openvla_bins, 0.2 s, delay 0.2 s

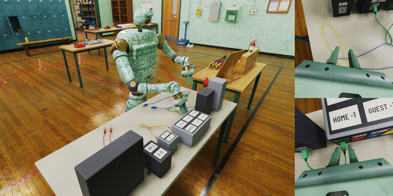R 279 110 1251, 42 90 7, -66 36 -66, 25. L 388 -134 1550, 23 97 1, -90 22 -37, 30. Base. Camera 754, -1 -88 -47

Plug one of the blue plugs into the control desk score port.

94 126 114 128 128 128 69 93 146 112 141 178 153 69 128 128 128
